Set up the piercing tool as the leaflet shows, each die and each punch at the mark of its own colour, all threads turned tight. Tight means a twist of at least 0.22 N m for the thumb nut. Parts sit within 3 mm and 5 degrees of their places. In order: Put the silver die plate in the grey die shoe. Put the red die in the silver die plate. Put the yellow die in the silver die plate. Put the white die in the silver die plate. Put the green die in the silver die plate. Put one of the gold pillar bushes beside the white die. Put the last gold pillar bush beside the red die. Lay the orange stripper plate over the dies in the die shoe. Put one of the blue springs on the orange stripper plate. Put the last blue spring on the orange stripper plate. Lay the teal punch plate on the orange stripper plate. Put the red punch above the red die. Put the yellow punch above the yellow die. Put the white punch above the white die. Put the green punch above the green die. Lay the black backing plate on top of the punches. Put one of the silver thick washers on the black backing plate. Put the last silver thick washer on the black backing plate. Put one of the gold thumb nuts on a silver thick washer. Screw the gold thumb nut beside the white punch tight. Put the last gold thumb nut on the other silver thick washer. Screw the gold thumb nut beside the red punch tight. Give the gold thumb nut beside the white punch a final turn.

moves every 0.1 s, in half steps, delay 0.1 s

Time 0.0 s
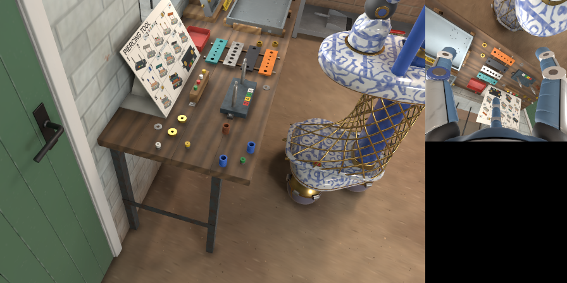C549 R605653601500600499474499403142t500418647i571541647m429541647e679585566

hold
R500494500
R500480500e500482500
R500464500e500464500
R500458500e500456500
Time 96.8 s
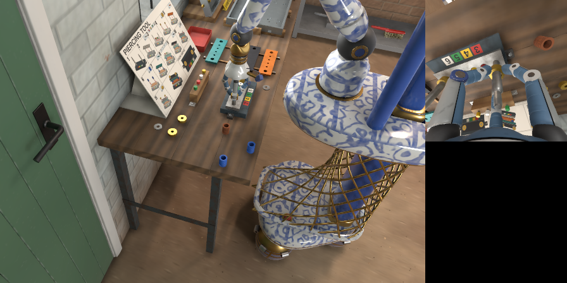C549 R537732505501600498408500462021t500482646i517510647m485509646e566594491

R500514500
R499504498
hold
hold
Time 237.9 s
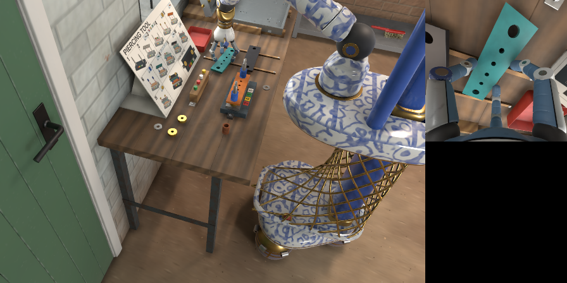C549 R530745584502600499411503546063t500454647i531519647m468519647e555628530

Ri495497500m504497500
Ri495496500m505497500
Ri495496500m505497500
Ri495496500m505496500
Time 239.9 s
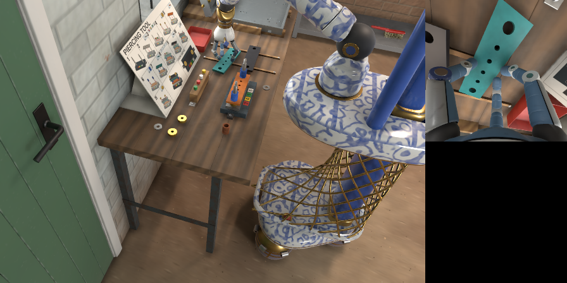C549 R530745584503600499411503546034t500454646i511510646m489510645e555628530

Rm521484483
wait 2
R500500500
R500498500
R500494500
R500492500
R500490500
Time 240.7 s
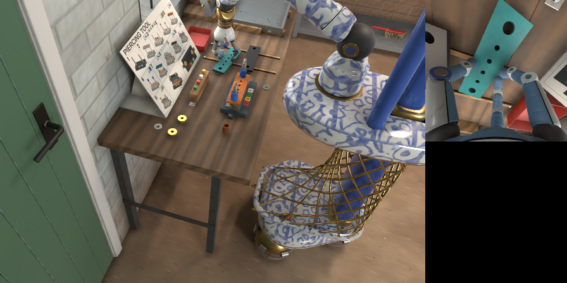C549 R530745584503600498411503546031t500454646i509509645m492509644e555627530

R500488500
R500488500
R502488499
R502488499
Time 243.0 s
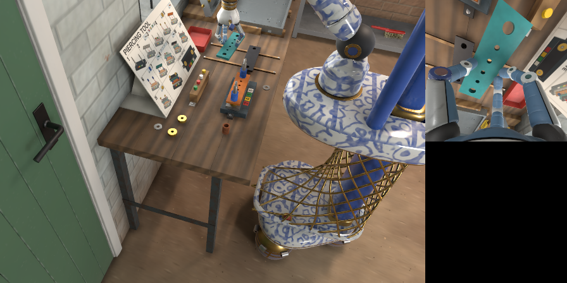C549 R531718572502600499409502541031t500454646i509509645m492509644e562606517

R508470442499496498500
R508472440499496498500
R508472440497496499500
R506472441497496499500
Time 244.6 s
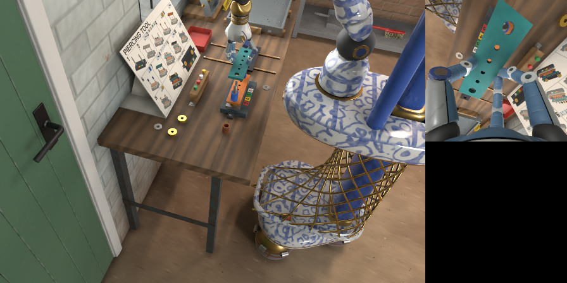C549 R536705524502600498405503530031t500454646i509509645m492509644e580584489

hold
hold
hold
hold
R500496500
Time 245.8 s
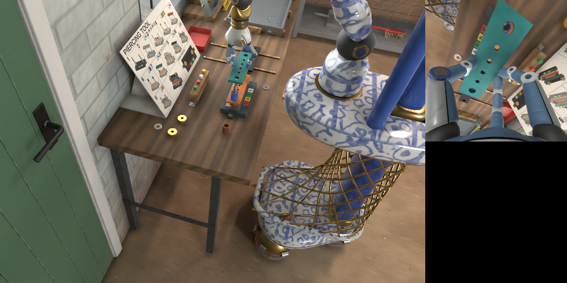C549 R537709524502600497405503530031t500454646i509509645m492509644e577586490

R502516499
R500518500
R500518500
R500516500
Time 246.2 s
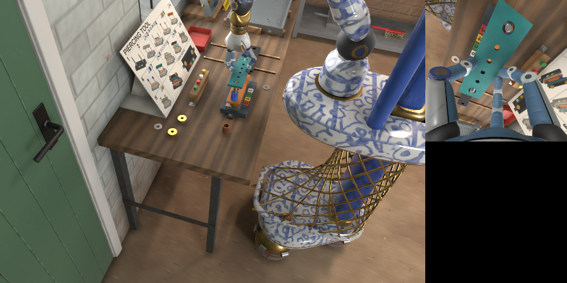C549 R537714524502600498405503530031t500454646i509509645m492509644e574588491

R500518500
R500522500
R500520500
R500516500
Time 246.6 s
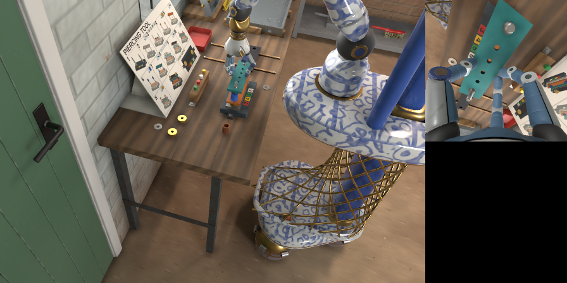C549 R537720524502600498405503530031t500454646i509509645m492509644e570591492

R497508499i489493491
Ri501501504
hold
hold
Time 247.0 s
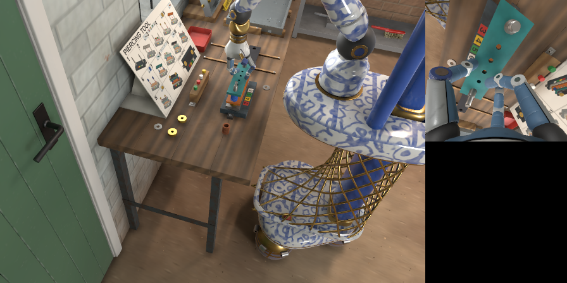C549 R538722524503600497405504530030t500456646i489494629m494511644e569592493

R501500497502498504500i501501500m518483484
R507500495t500521495i508505504m510487490
R508498494503500503500t500513499i526515512m491498500
R508498494503500503500t500510500i534519513m481502502
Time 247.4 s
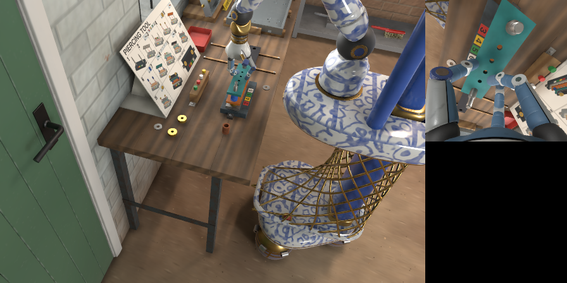C549 R538723524502600498405502530027t500458646i493496633m494514644e569592493

R507498495t500503500i533519509m472505503
R504498500501500502500t500499500i523513504m470506502
Rt500497500i515509501m475505500
Ri511507501m490502500
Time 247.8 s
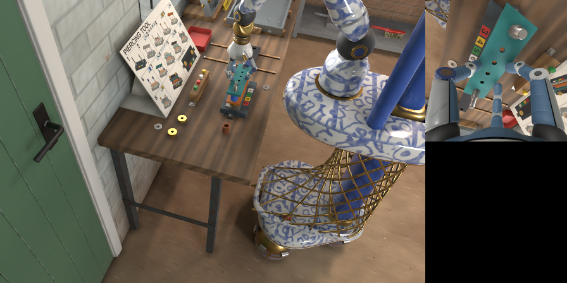C549 R540722523500600500405500530053t500462647i527515646m470519646e571590493

Ri509505500m501499500
Rt500496500i510506501m503500501
Rt500495500i504502500
Ri500500501m500501500
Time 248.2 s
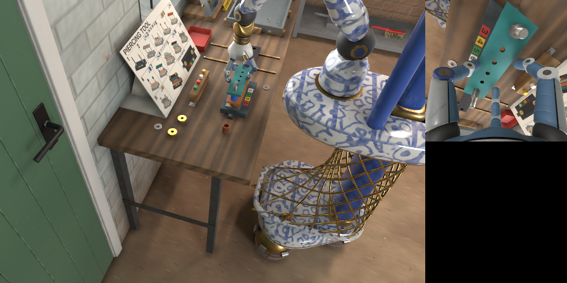C549 R540722523500600500405500530070t500459647i538522646m462521646e571590493

Ri498499500
Ri498499500
R500498500t500501500
Rt500497500i502501500m497502500
R500498500t500494500i505503500m495503500
hold
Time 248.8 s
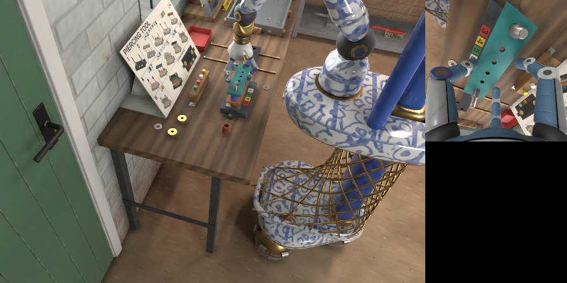C549 R540722523500600500405500530073t500455647i539522647m461522646e571590493

Rt500497500
hold
R500498500
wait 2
R500498500
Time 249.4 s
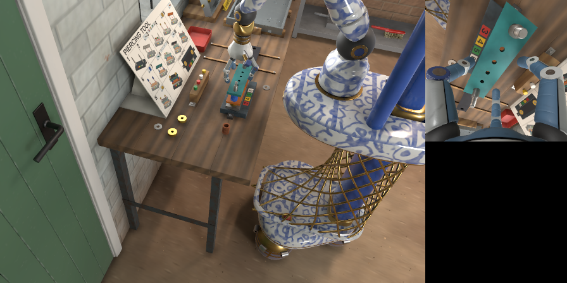C549 R540722523500600500405500530084t500450647i543525647m457525646e571590493

hold
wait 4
R500482500
R502464499
R502450499
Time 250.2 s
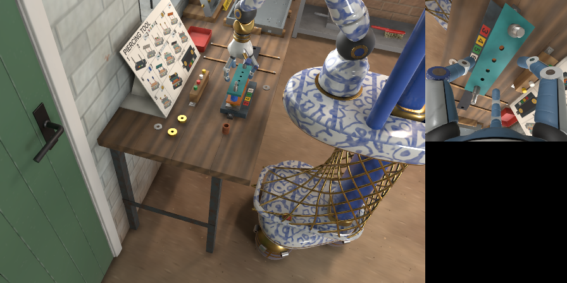C549 R539719523500600500405500530084t500450647i543525647m457525646e572589492

R499446503500498500500t500503500i498499500m503499500
R491456504500486500500t500508500i493496500m507496500
R477474503500474500500t500512500i490494500m510494500
R467498505499470498500t500512500i490494500m510494500
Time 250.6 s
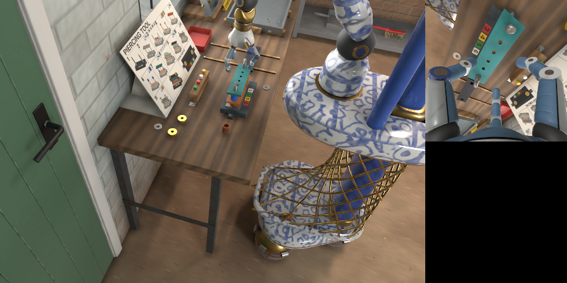C549 R538709524499600500403499523074t500455647i540523647m461523646e580584490

R459514506500468500500t500512500i489494500m510494500
R457520507500466500500t500512500i489494500m510494500
R457522507500466500500t500513500i489494500m510494500
R457522507501468502500t500511500i489493500m510494500
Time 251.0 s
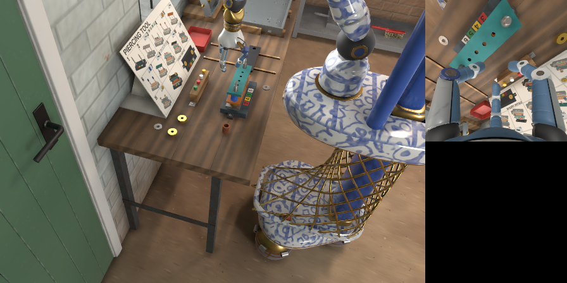C549 R529712525500600499400500498045t500471647i527516647m473516647e574588492

R457522507501468502500t500506500i495497500m504498500
R458520509501466502500t500503500i495497500m505497500
R458520509501466502500t500504499i496497498m504498499e469526509
R459520506501468502500t500510496i487493494m512493495
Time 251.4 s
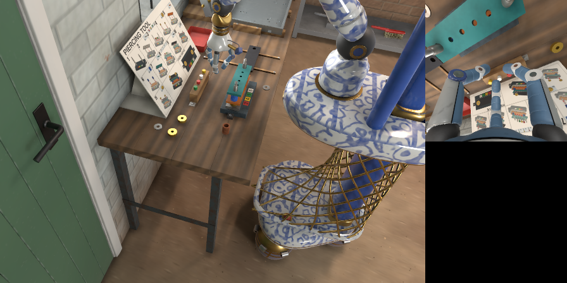C549 R519717527500600500405500469026t500480647i518510647m481511647e565595496

R457522505501468502500t500502499i498499499m502499499
R457522507501468502500t500497501i502501501m499501501
R458520509500468500500
R459522506500466500500
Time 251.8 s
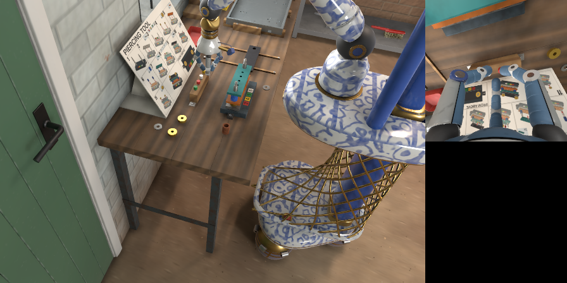C549 R510722528500600500414500449020t500482646i515509645m484509646e560600498

R460526508501468502500
R472528505501478502500
R486528504501490502500
R496518502501496502500
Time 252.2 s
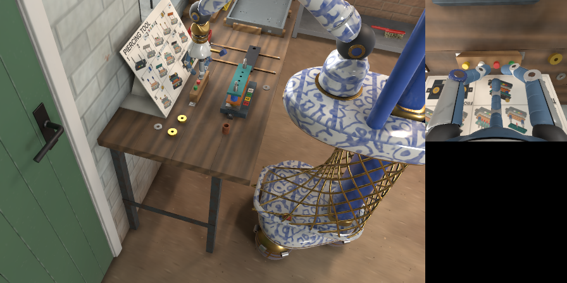C549 R503728530500600500426500433023t500480646i517509646m483510646e555607501

R498506501
hold
hold
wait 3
R502514499
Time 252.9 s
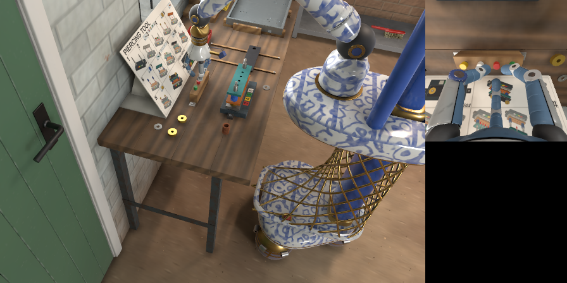C549 R503729530500600500427500432023t500480647i517509646m483510646e554609502

R503528497t500503500i499500500m502499500
R501530497t500505500i497498500m504498500
R502526499t500505500i497498501
R500514500t500505500i497498501m504498500
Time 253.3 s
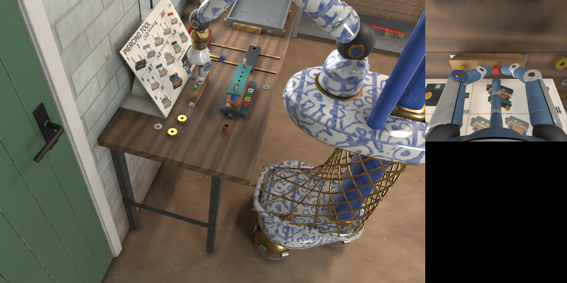C549 R503734529500600500426500432020t500483647i516509646m484509646e552611503

Rt500505500i496498500m504498500
Rt500505500i495497500m504497500
Rt500501499i498499499m501499499
Rt500504497i494496496m506496496
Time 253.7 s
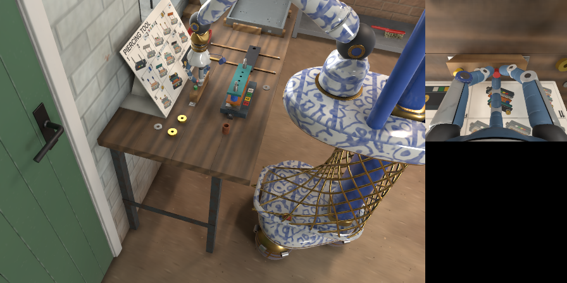C549 R503736530500600500426500432012t500487647i513507647m488508647e552613503

R500498500t500509495i489494493m511494493
R500484500t500511494i486492492m514492492
R500468500m513493493
R502456499t500510495
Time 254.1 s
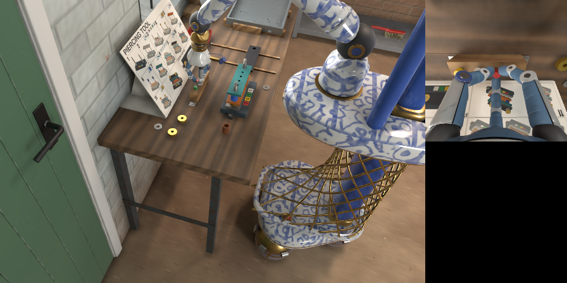C549 R503735530500600500426500432010t500488646i512507646m488507646e552612503

R502450499
R504446498500498500500
R513446495499494498500
R537450485499486498500
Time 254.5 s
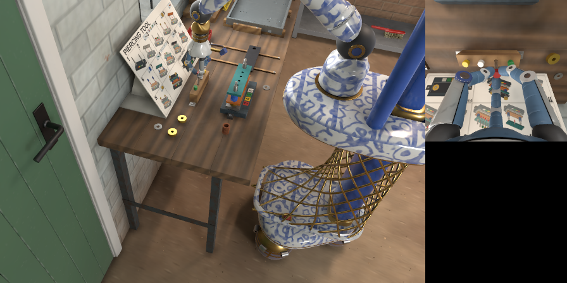C549 R503724529499600500427500432010t500489646i512507646m489507646e557605501

R563456474500478500500
R579456465500474500500
R584458463500472500500
R584460463499472498500e572446476
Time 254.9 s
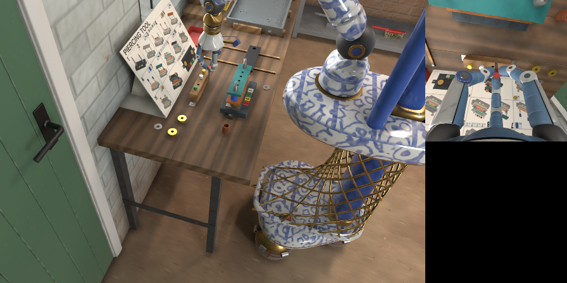C549 R515713524499600500438500422010t500489646i512507646m489507646e568593499

R584460463499472498500
R577464466499474498500
R566472472501478497500
R546492481501486497500
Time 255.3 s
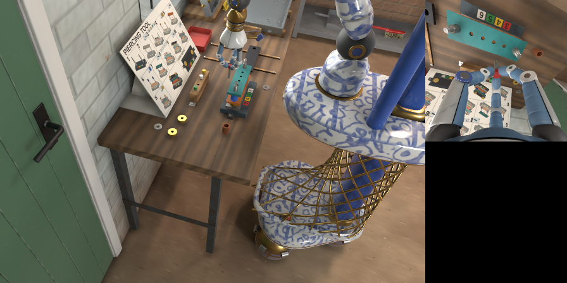C549 R533705516499600500455499411010t500489646i512507646m489507646e585582494

R525512487499492498500
R509514496
hold
R500500500499500498500
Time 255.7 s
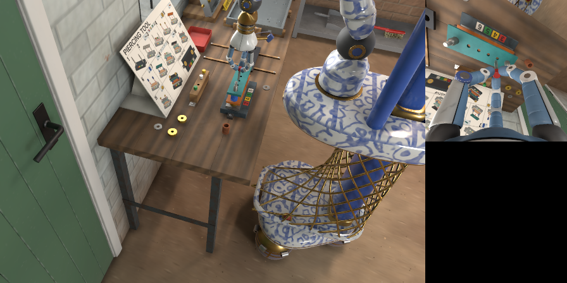C549 R540705513499600500462500408010t500489646i512507646m489507646e589580493

hold
hold
hold
hold
R500502500
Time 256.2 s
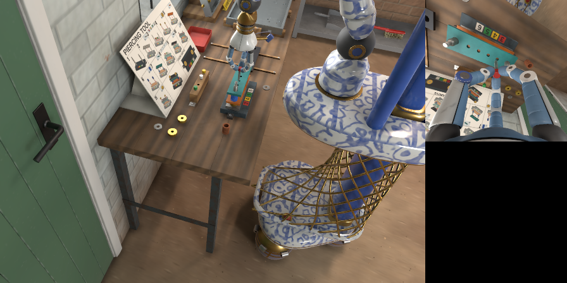C549 R540705513500600500462500408010t500489646i512507646m489507646e589580493

R499506498498500501500
R499510498496500502500
R499510498
R497510499498500501500
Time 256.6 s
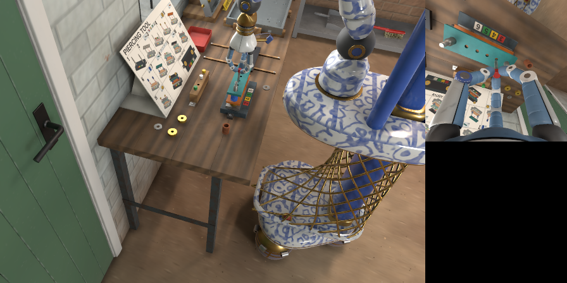C549 R540707512500600498462498408010t500489646i512507646m489507646e588581494

R497510499498500501500
R500510500498500501500
R502510499
R500512500
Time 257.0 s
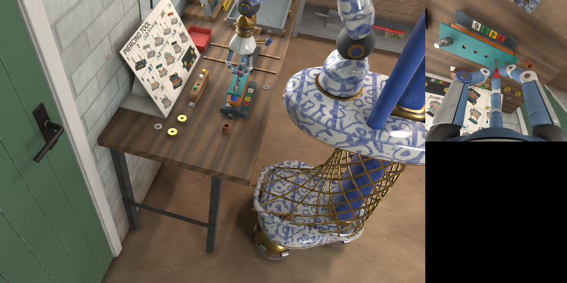C549 R539709512499600497462497408010t500489646i512507646m489507646e586582495

R500512500
R500508500
hold
hold
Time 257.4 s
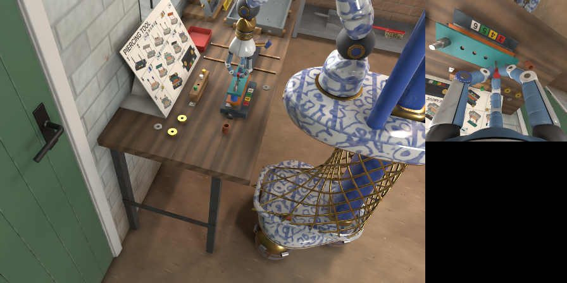C549 R539712512499600497462497408010t500489646i512507646m489507646e584582496

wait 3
R500514500
R500530500m514494493
R498536501
R500534500t500507497i490495495m510495495
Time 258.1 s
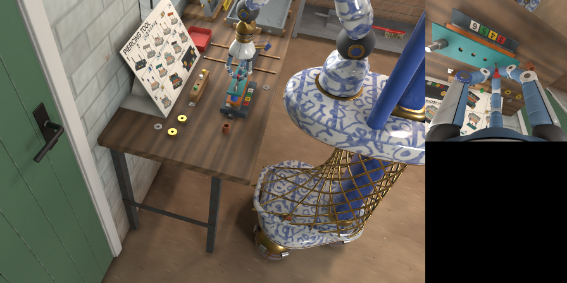C549 R539715512499600497462497408010t500489646i512507646m489507646e582584497

R499528498t500502499i496498498m503498498
R499520498t500499500i500501500m499500500
R500510500t500499500i501501500
Rt500499500i502501500m499501500
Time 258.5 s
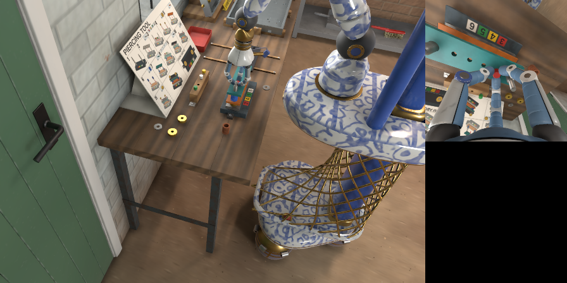C549 R539721512499600497462497408012t500487646i513507647m488507646e577587498

Rt500498500m498501500
R500496500t500497499i502501499m498502499
R500484500i501501500m499501500
R499468503t500497500i501501500m499501500
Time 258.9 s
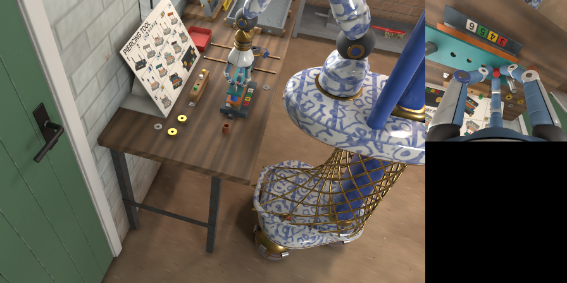C549 R539721512499600497462497408016t500485646i515508646m486508646e577587498

R487458516500502500500t500497501i502501501m498501501
R472458531500504500500t500497501i502501500
R454486550502504499500m498501500
R440516564502506499500
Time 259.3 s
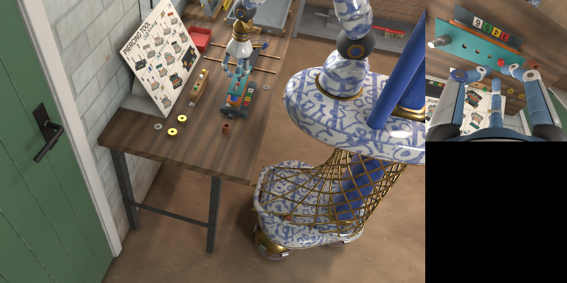C549 R536713515499600497461497408021t500481646i516509647m484509647e581585498

R434530569502506499500e439546530
R434532571503504501500e441550531
R435532568503504501500e447554533
R435532568503506501500e452558535
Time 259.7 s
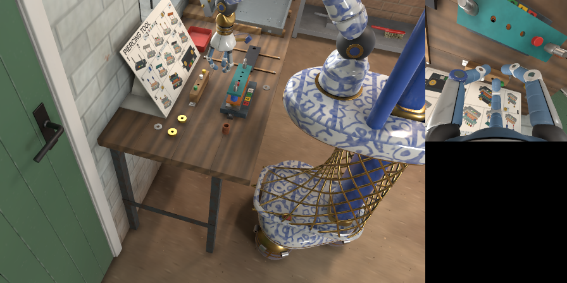C549 R523718530500600498457499410023t500480647i517510646m483510646e569594504

R440532564e457556533
R451530553501504502500
R470530532
R486528514
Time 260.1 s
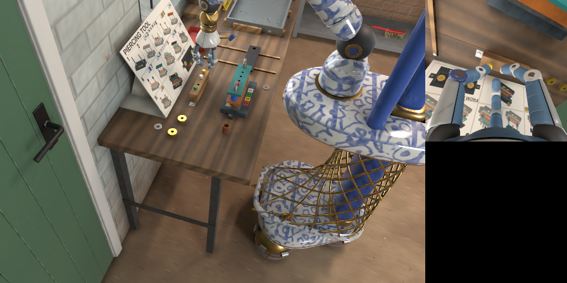C549 R509726545501600499454499411023t500480647i517510646m483510646e558608513

R495518504
hold
R500500500
hold
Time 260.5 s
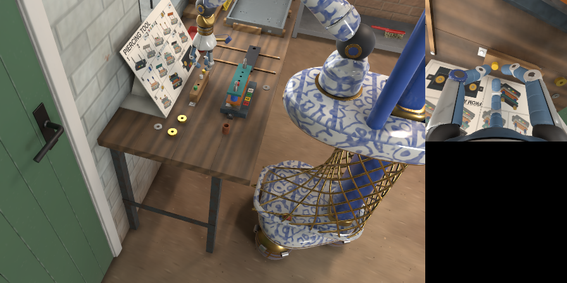C549 R508730546500600499454499411023t500480647i517510646m483510646e557610514

hold
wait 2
R501514502
R502526504t500503500i498499500m502499500
R502530504t500505500i496498500m503498500
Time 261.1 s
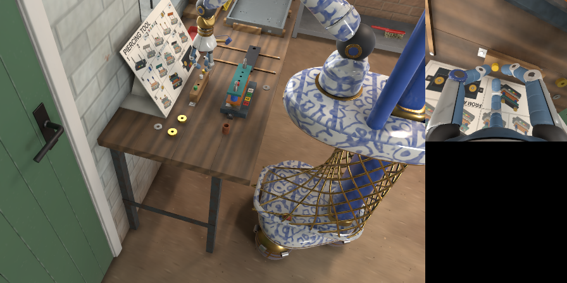C549 R508732546500600499454499411023t500480647i517510646m483510646e557611514

R501524502t500505500m503498500
R500514500t500505500i496498500m504498500
Rt500505500i496498500m504498500
Rt500505500i496498500m504498500
